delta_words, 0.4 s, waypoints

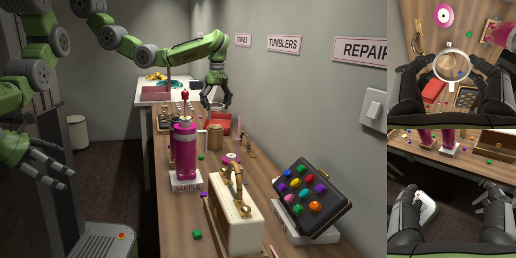R -334 322 592, 62 65 43, 56 2 -83, 126, tips 18 -74 147, 18 74 147, -18 74 147, -18 -74 147. L 95 294 1075, 1 100 0, -96 1 -29, 62, tips 19 40 146, 18 -38 146, -18 -39 146, -18 41 147. Base. Camera 513, 0 35 94, 100 0 0

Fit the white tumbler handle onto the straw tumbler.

R right 0 tipaway 0 L left 6 up 33 near 26 cw 45 close 15t500492499i500518497m500519497r500478496 B500500500
